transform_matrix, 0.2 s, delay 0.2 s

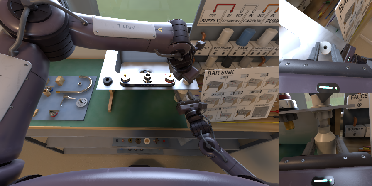R 518 -225 142, 98 17 0, 17 -98 0, 50. L 515 -224 241, 27 -46 -85, -86 -50 0, 30. Base. Head 0 53. Camera 130 -2 647, 60 0 -80, 0 -100 0
right matrix: 0.002 0.175 0.985 0.518 -0.002 -0.985 0.175 -0.225 1.000 -0.002 -0.002 0.142; gripper: 0.050
left matrix: 0.428 -0.864 0.265 0.515 -0.732 -0.503 -0.459 -0.224 0.530 0.002 -0.848 0.241; gripper: 0.030
base: 0.000 0.000 0.000
head: 0.001 0.925

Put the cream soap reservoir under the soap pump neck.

right matrix: -0.005 0.175 0.985 0.517 -0.003 -0.985 0.175 -0.225 1.000 -0.002 0.005 0.142; gripper: 0.065
left matrix: 0.429 -0.864 0.262 0.513 -0.734 -0.503 -0.457 -0.224 0.527 0.004 -0.850 0.240; gripper: 0.000
